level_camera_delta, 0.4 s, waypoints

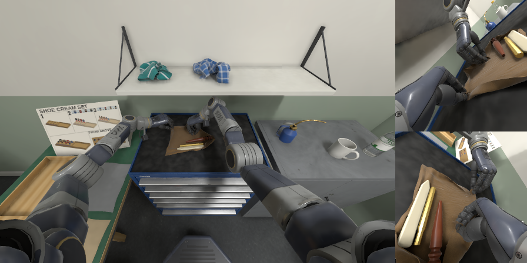R -21 574 543, 2 100 -1, -97 2 24, 0, tips 16 42 122, 21 56 125, 4 56 124, -12 53 122, -27 55 109. L -162 565 583, 38 85 36, -79 50 -35, 0, tips 14 -39 126, 19 -53 126, 4 -49 126, -12 -47 122, -28 -49 110. Base. Head 0 46. Camera 1549, 0 72 70, 100 0 0

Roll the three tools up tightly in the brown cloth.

R504491503502502508500t501510496i500492497m500497499r500500500l500500500 L500500500t503476491i501515494m501507497r500500500l500500500 B500500500
